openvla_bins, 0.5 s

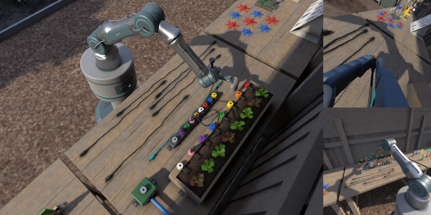R 328 -223 1184, 43 -34 84, 90 26 -35, 13. Base. Camera 987, -1 -51 -86

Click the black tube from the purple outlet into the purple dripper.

107 148 41 70 101 97 26 128 128 128
